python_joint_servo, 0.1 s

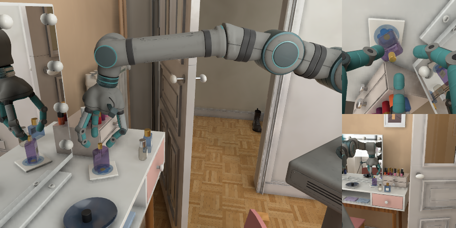R joints -58 60 4 33 -1 70 7, 526 656 125, 14 18 -97, 62 75 23, 57, tips 0 -39 179, 33 19 179, -33 19 179. Camera -207 897 503, 76 -54 -37, -57 -82 2
arm.servo_j([-1.005, 1.045, 0.071, 0.575, -0.025, 1.219, 0.128])
arm.gripper.move(0.057)
arm.move_thumb(0.000, -0.039, 0.179)
arm.move_index(0.033, 0.019, 0.179)
arm.move_middle(-0.033, 0.019, 0.179)

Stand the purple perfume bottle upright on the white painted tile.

arm.servo_j([-1.009, 0.872, 0.137, 0.715, -0.035, 1.146, 0.136])
arm.move_thumb(0.000, -0.038, 0.179)
arm.move_middle(-0.033, 0.019, 0.178)
